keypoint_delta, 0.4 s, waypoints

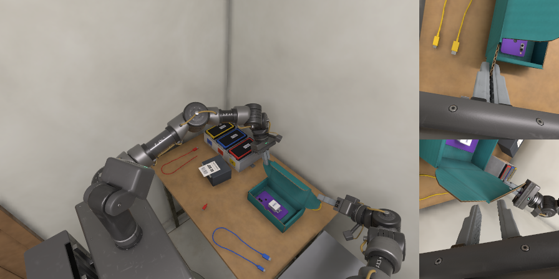R 405 804 485, -54 44 72, -72 -68 -13, 25. L 241 861 720, 25 91 -34, -79 -1 -61, 2. Base. Camera 1018, -2 70 71, 100 3 0

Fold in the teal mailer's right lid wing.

R499468526530553462516591438 L500500500496499497503499503 B500500500
